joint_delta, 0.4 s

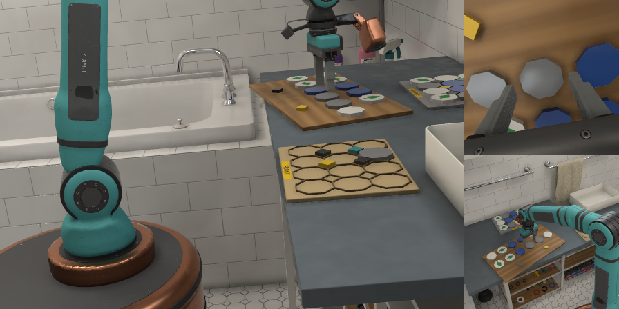R joints 5 3 112 0 65 0, 657 -50 51, 0 0 -100, 8 100 0, 65. Camera 16 -1504 415, 24 92 -32, 95 -29 -9

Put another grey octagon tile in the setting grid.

R501512515500473499500
